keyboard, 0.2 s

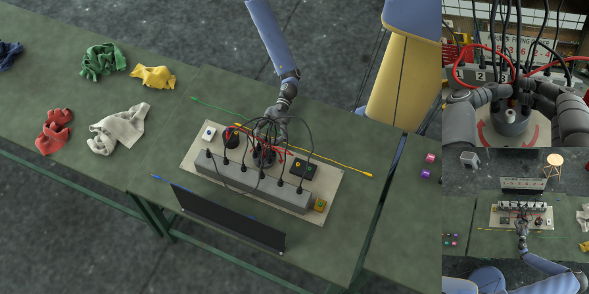R 32 1642 885, -42 7 -91, -91 -5 42, 7, tips 0 -16 157, 15 14 160, -15 14 160. Base. Camera 2623, -8 88 47, 100 9 0

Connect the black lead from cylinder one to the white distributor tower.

> d1 f3 w1 x7
